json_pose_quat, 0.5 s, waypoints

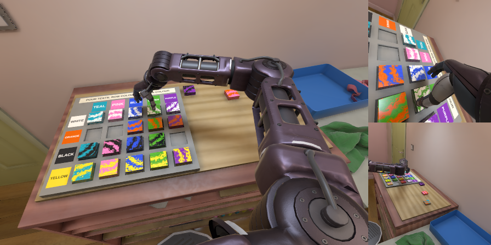R 569 -151 967, 0 0 -100, 93 38 0, 61, tips 12 2 105, 20 76 105, 5 76 105, -8 34 56, -18 33 50. Base. Head -31 50. Camera 118 -43 1377, 55 -34 -76, -52 -86 0
{"arm": {"position": [0.569, -0.151, 0.967], "rotation": [0.002, -0.557, -0.831, 0.000], "gripper": 0.061, "thumb": [0.012, 0.002, 0.105], "index": [0.020, 0.076, 0.105], "middle": [0.005, 0.076, 0.105], "ring": [-0.008, 0.034, 0.056], "little": [-0.018, 0.033, 0.050]}, "base": [0.000, 0.000, 0.000], "head": [-0.545, 0.864]}

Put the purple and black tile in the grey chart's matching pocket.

{"arm": {"position": [0.610, -0.328, 0.954], "rotation": [-0.002, -0.785, -0.620, 0.002], "middle": [0.005, 0.077, 0.105], "ring": [-0.008, 0.033, 0.056], "little": [-0.017, 0.033, 0.050]}}
